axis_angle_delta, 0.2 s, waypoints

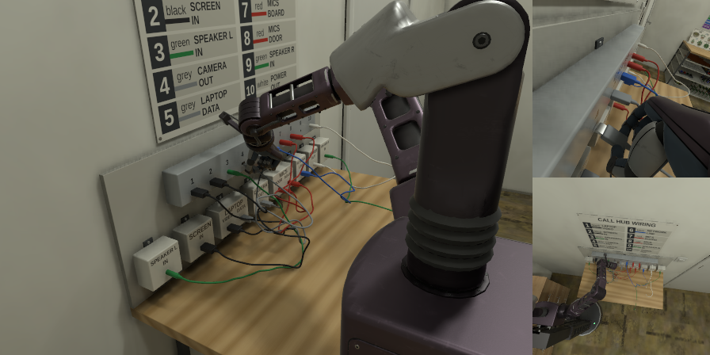R 539 -428 1048, 38 5 -92, -10 -99 -10, 5, tips 14 26 91, 15 48 92, 6 37 53, -9 36 47, -18 35 43. Base. Camera 20 311 1422, 51 -77 -40, -84 -53 -5

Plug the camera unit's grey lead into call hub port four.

position: -0.1 0.0 -0.1; rotation: 0.00 -0.99 -0.16 1.6; gripper: 0.0; thumb: 0.4 2.4 -1.7; index: 0.6 -2.5 -2.0; middle: 0.0 0.0 0.0; ring: 0.0 0.0 0.0; little: 0.0 0.0 0.0
base: 0.0 0.0 0.0
